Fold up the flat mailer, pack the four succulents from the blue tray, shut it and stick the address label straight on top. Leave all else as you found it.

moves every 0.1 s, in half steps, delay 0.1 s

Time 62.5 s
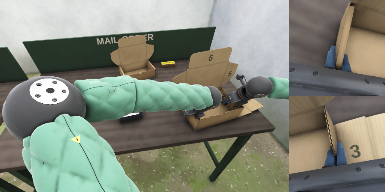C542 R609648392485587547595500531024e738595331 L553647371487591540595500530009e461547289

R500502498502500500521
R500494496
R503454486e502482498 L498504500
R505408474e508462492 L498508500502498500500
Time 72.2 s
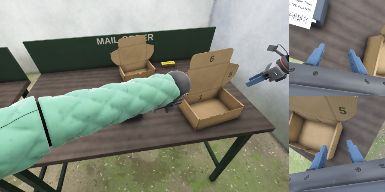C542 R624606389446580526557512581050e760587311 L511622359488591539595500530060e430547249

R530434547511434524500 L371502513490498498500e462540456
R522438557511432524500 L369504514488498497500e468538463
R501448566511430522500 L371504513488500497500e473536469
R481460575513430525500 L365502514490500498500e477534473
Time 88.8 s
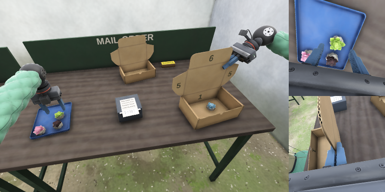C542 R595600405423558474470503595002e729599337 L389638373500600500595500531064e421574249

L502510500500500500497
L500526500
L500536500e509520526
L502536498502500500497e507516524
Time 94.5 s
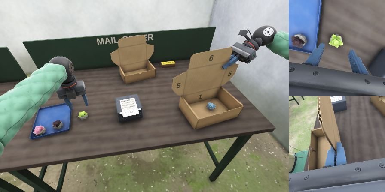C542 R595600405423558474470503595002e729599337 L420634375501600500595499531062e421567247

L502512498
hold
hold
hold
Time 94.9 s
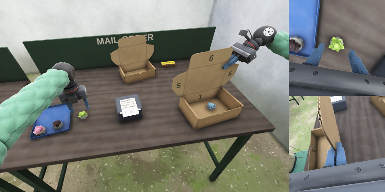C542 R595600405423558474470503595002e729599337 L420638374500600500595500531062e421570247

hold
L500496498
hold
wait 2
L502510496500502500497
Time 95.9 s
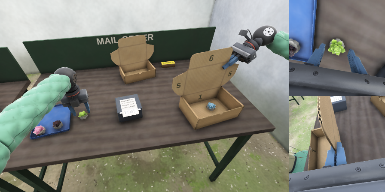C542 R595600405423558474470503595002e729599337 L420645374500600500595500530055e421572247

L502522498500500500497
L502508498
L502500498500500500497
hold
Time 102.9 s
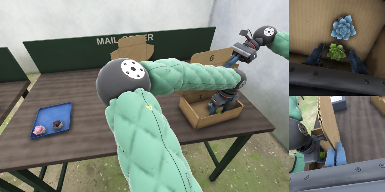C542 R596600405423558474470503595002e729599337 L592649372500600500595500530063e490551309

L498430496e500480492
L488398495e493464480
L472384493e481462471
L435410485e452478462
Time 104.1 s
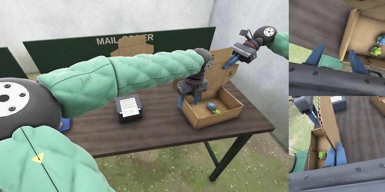C542 R596600405422557474470503595002e729599337 L544622362500600500595500530063e452543278

L367496476e433532435
L371498485e441534439
L370500492e448534444
L368500496e454536450
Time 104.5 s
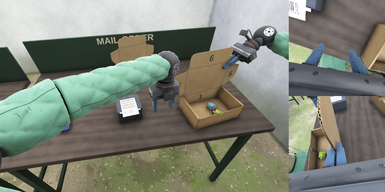C542 R596600405423558474470503595002e729599337 L513622358500600500595500530063e433550257

L366500498e460532452
L366500500e466532459
L370502500e470532463
L372502499e473532467
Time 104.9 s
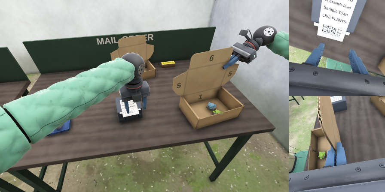C542 R595600405423558474470503595002e729599337 L487622358500600500595500530063e426555247

L372500499e479528471
L368500500e483524475
L370500500e487524483
L370500500e488524490
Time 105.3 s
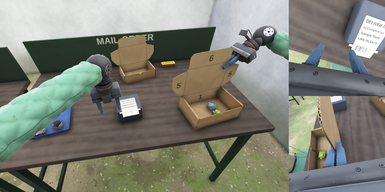C542 R595600405423558474470503595002e729599337 L459623359501600500595499530063e420561237

L372500501e492520496
L374498501e496516502
L372498501e498516508
L370500500e499516514
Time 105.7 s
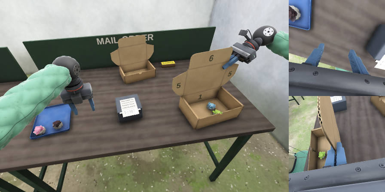C542 R595600405423558474470503595002e729599337 L427624359501600500595499530063e416566232

L372504501e503514522
L380516501e505518528
L392530501e507520534
L432552501e505524532
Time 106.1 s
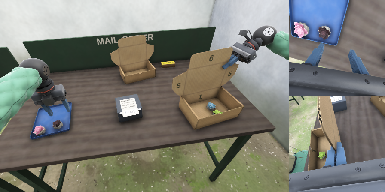C542 R595600405423558474470503595002e729599337 L399627359501600500595499530063e416570233

L478560501e503524526
L500540500
hold
L506496498
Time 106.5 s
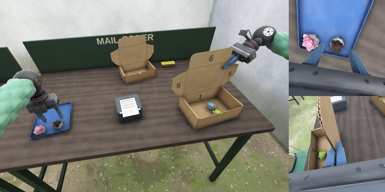C542 R595600405423558474470503595002e729599337 L393638360500600500595500530063e415573234

L504496498
hold
hold
L504494500
L506494500
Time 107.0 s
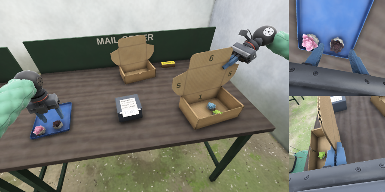C542 R595600405423558474470503595002e729599337 L393638360500600500595500530063e415573234

L506494498
hold
hold
L502510492500500500497
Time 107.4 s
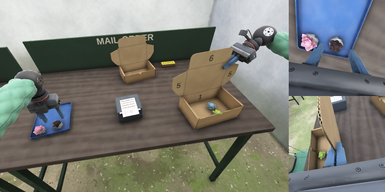C542 R595600405423558474470503595002e729599337 L393637360500600500595500530063e415573234

L503526488
L502538490
L502540496500498500497
L502532498
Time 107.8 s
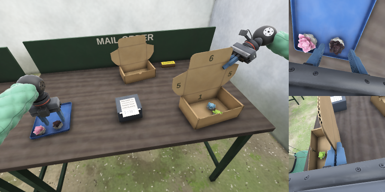C542 R595600405423558474470503595002e729599337 L394644358500600500595500530057e414576233

L502522498500500500497
L502508498e507500520
L502500498500500500497
L502494498
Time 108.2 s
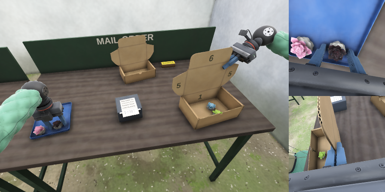C542 R595600405423558474470503595002e729599337 L393649358500600500595500531051e414577234

L502494498500500500497
hold
L502496498500500500497
hold
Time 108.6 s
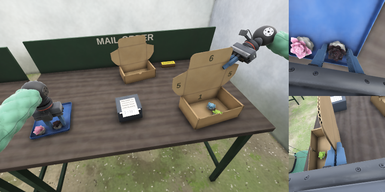C542 R595600405423558474470503595002e729599337 L393649358500600500595500531045e414577234

L502494498502500502497
hold
L502496498500500500497
L502496498
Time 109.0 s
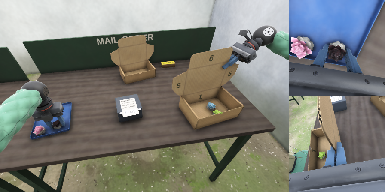C542 R595600405423558474470503595002e729599337 L393649358500600500595500531041e414577233

hold
L502496498500500500497
hold
hold
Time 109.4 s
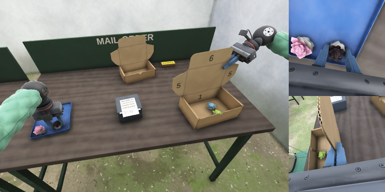C542 R595600405423558474470503595002e729599337 L393649358500600500595500531037e414577233

L502494498
L502488498500500500497
L502458498500500500496
L506426498
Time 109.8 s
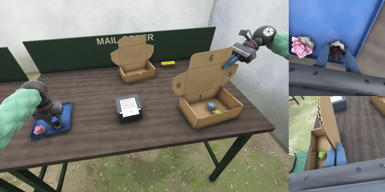C542 R595600405423558474470503595002e729599337 L393646358500600500595500531035e414576233

L526400497e511466512
L550394498
L590420498
L618462499e507484512
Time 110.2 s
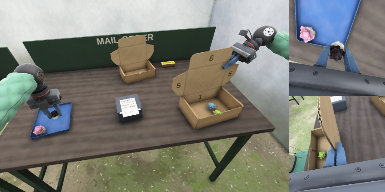C542 R595600405423558474470503595002e730599337 L401628358500600500595500531035e415570232

L634486500e509484516
L638490500e511484522
L636492498e513486529
L640492498e517480535
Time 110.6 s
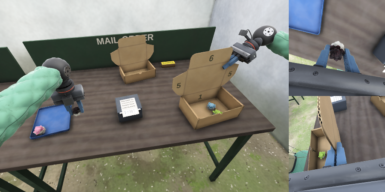C542 R595600405423558474470503595002e729599337 L428625358500600500595500531035e416567231

L642492498500502500500e518480541
L636490498e522478547
L638492498e526478553
L638492500e530478559
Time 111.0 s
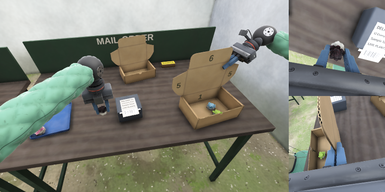C542 R595600405423558474470503595002e729599337 L462624358499600500595501530035e420561238

L636492500e533476563
L640492498e537474568
L636492498e541474568
L638492500e547474574
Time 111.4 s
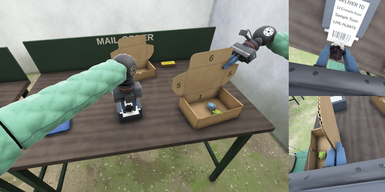C542 R595600405423558474470503595002e729599337 L487623358499600500595501530035e425556246

L634492500e551474576
L634492502e557476580
L636492512e568476589
L635494524e578478595
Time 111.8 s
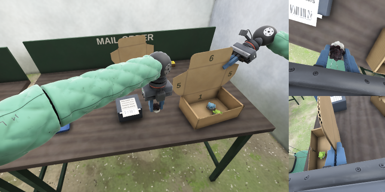C542 R595600405423558474470503595002e729599337 L516622358499600500595501530035e435549259

L629496537e584484598
L626496545e590490598
L626498549e598494598
L620498549e598500592
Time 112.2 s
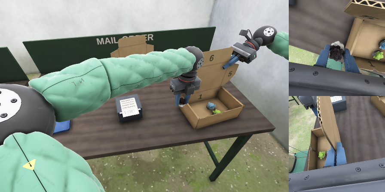C542 R596600405422557474470503595002e729599337 L548621369499600500595501530035e458543283

L618508547e598510588
L608526545e595522584
L577566531e569540571
L543602518e542558558
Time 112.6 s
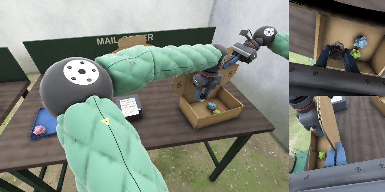C542 R596600405422557474470503595002e729599337 L569626377499600499595501530035e473543295

L512606505e520560541
L498584500e509552528
L498548496e505538520
L500524496e507526516
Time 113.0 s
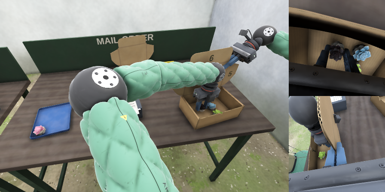C542 R595600405423558474470503595002e729599337 L573647379500600500595500530035e478553304

L500508498e507518512
L498500498e508514510
hold
hold
hold
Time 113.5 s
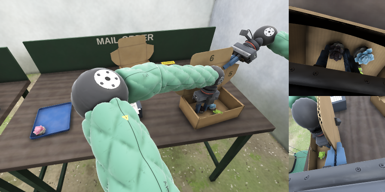C542 R596600405423558474470503595002e729599337 L573649379499600500595501530035e478554304

hold
L498496498
L494498496
hold
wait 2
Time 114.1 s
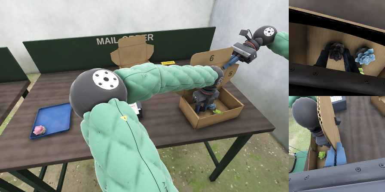C542 R596600405423558474470503595002e729599337 L572649379500600500595500530035e478554304

L500496500500500500527
hold
L498494498
L498496496
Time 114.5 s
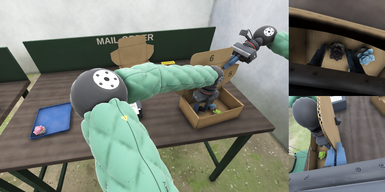C542 R596600405423558474470503595002e729599337 L572649379499600500595501530061e478554304

hold
L498492498
L498464498
L498430498e504482494
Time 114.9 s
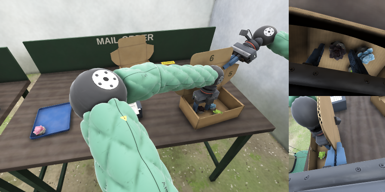C542 R596600405423558474470503595002e729599337 L572648379499600500595501530062e478553304

L490400494e497466482
L475384487e485462471
L439408471e454476456
L402442458e428490443
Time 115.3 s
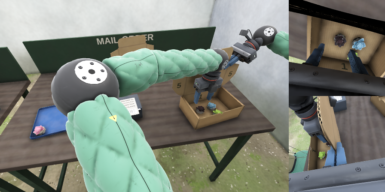C542 R596600405423558474470503595002e729599337 L569627377500600500595500530062e475545298

L380474451e413506434
L376490447e411516432
L376496447e413520428
L380494449e421522429
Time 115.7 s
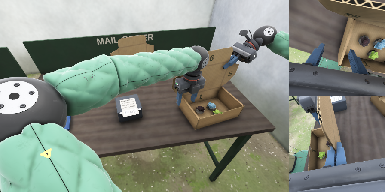C542 R595600405423558474470503595002e729599337 L540622366500600500595500530062e451544278

L376496453e423528425
L374498461e429532427
L369498472e437534431
L371498483e447534440
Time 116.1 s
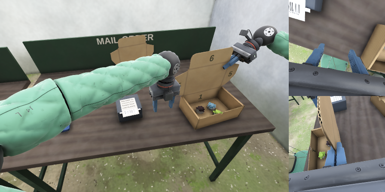C542 R596600405423558474470503595002e729599337 L517622358500600500595500530062e438548263

L368502488e452536444
L366502490500500500500e458534446
L366500490e464534450
L368500490e468534455
